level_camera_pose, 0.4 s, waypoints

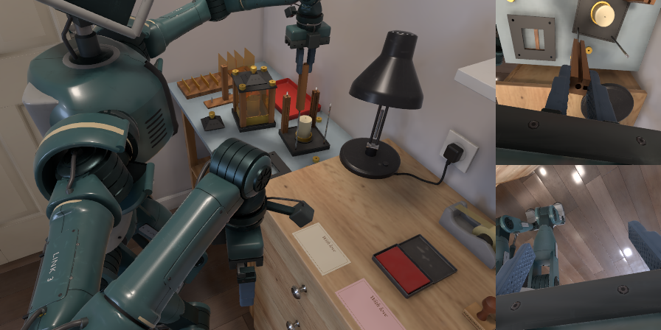R -10 521 345, 0 100 -1, 13 -1 -99, 110. L 159 506 978, 0 100 -1, 96 0 29, 19. Base. Camera 1597, 0 67 75, 100 0 0
R498630336500600499513499401110 L540627494500600499596500529019 B500500500

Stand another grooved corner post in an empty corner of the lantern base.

L540629494500600499596500529009
